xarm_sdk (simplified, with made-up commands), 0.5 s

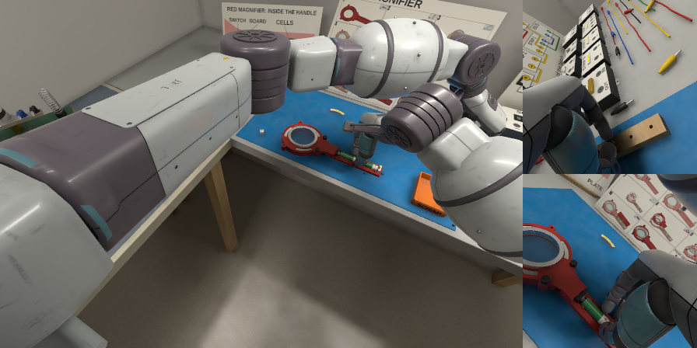R 689 -4 26, -1 -1 -100, 97 25 -1, 12, tips 21 44 152, 30 77 155, 6 75 154. L 862 -228 24, 18 2 -98, -11 99 0, 0, tips 24 -44 134, 27 -69 136, 9 -55 83. Base. Camera 204 34 501, 53 27 -80, 46 -89 0
right.set_servo_cartesian([689.2, -4.2, 25.8, -179.5, 0.5, 104.2])
right.set_gripper_position(85)
right.move_thumb(21.1, 43.7, 151.6)
right.move_index(30.0, 77.4, 154.8)
right.move_middle(5.7, 74.7, 153.5)
left.set_servo_cartesian([862.2, -227.6, 24.2, 179.9, 10.6, -173.8])
left.set_gripper_position(0)
left.move_thumb(23.8, -43.6, 133.9)
left.move_index(27.3, -69.3, 135.9)
left.move_middle(8.8, -54.7, 82.8)
base.move(0.0, 0.0, 0.0)

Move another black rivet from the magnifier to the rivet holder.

right.set_servo_cartesian([690.1, -4.5, 9.2, -179.6, 0.7, 104.4])
right.set_gripper_position(61)
right.move_thumb(21.3, 45.1, 152.2)
right.move_index(30.0, 72.6, 153.4)
right.move_middle(5.8, 74.8, 153.5)
left.set_servo_cartesian([864.4, -227.4, 21.8, 179.9, 10.4, -173.9])
left.set_gripper_position(63)
left.move_thumb(23.8, -37.9, 133.8)
left.move_index(26.4, -78.3, 135.8)
left.move_middle(8.8, -54.6, 90.2)
